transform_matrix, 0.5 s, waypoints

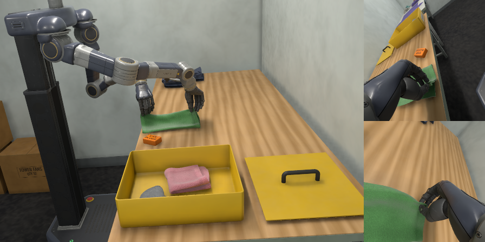R 596 -9 69, -3 -10 -99, 35 93 -10, 1, tips 17 43 122, 22 59 125, 4 58 125, -13 53 122, -28 55 109. L 355 -2 68, 2 -8 -100, -26 96 -8, 0, tips 15 -44 122, 21 -60 125, 4 -58 124, -12 -56 121, -28 -58 109. Base. Camera 609 -1552 639, -4 93 -38, 100 1 -8
right matrix: -0.935 0.352 -0.034 0.596 0.354 0.930 -0.097 -0.009 -0.003 -0.103 -0.995 0.069; gripper: 0.001; thumb: 0.017 0.043 0.122; index: 0.022 0.059 0.125; middle: 0.004 0.058 0.125; ring: -0.013 0.053 0.122; little: -0.028 0.055 0.109
left matrix: -0.965 -0.261 0.022 0.355 -0.262 0.962 -0.081 -0.002 0.000 -0.084 -0.996 0.068; gripper: 0.000; thumb: 0.015 -0.044 0.122; index: 0.021 -0.060 0.125; middle: 0.004 -0.058 0.124; ring: -0.012 -0.056 0.121; little: -0.028 -0.058 0.109
base: 0.000 0.000 0.000

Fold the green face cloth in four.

right matrix: -0.939 0.344 -0.022 0.593 0.344 0.937 -0.054 -0.025 0.002 -0.058 -0.998 0.097; gripper: 0.000; thumb: 0.017 0.055 0.117; index: 0.021 0.049 0.122; middle: 0.004 0.054 0.123
left matrix: -0.963 -0.270 0.014 0.355 -0.270 0.961 -0.052 -0.019 0.001 -0.054 -0.999 0.096; thumb: 0.017 -0.056 0.117; index: 0.021 -0.049 0.122; middle: 0.004 -0.056 0.123; little: -0.027 -0.057 0.109
